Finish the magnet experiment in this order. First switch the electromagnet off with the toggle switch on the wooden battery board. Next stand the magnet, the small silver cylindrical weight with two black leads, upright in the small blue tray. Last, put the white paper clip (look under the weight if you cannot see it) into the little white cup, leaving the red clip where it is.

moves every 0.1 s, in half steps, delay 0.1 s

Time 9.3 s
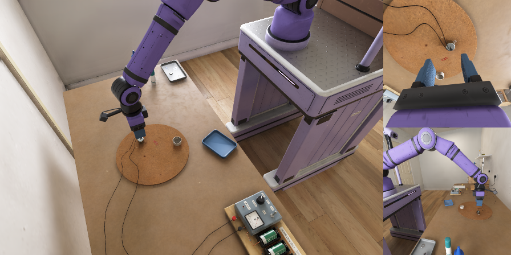C550 R445683401500600500458500591056e512567448

R497552510
R495554510500500502500
R498550506
R500540504
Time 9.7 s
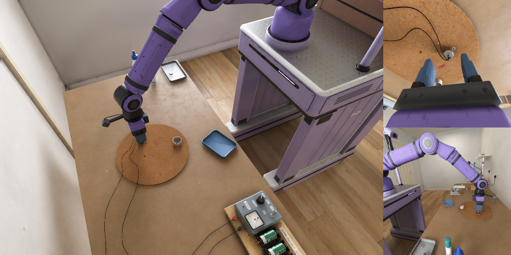C550 R444693402500600500458500591056e510575448

R500534502
R500528500
R502518500
hold
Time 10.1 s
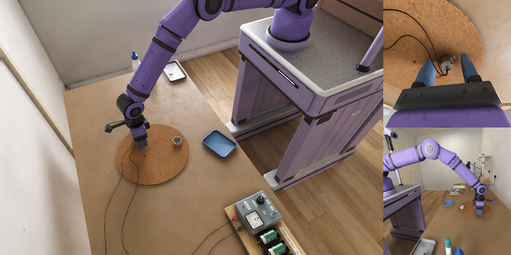C550 R444702403500600500458500591056e509581447

hold
R502496500500500500463
hold
hold
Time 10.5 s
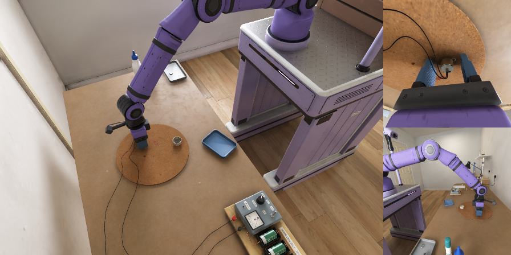C550 R444702403500600500458500591044e509582447

hold
hold
R502498502500500500494
hold
hold
R502498500
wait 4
